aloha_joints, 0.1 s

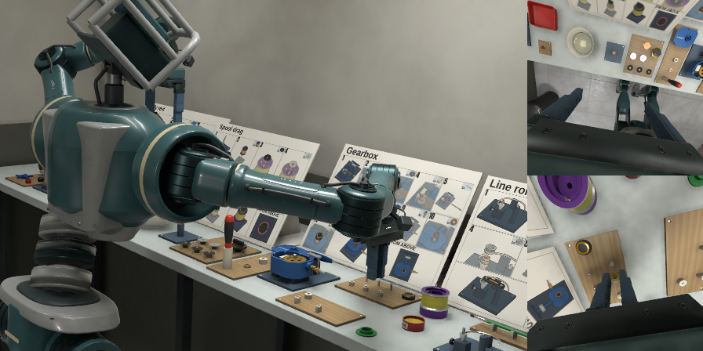R joints 78 51 -80 90 -98 90 -54, 507 -293 857, 1 0 -100, -100 -2 -1, 16. L joints 144 62 -106 113 -54 109 -126, 330 276 1131, 0 0 -100, 0 -100 0, 110. Torso joints 329. Base. Camera -811 -1435 1416, 64 74 -20, 76 -64 5
[2.505, 1.077, -1.858, 1.977, -0.949, 1.895, -2.202, 1.00, 1.358, 0.898, -1.389, 1.563, -1.707, 1.577, -0.939, 0.15, 0.329, 0.000, 0.000, 0.000]

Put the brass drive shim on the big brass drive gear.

[2.506, 1.077, -1.858, 1.976, -0.948, 1.896, -2.202, 1.00, 1.404, 0.875, -1.402, 1.663, -1.677, 1.616, -0.814, 0.11, 0.329, 0.000, 0.000, 0.000]
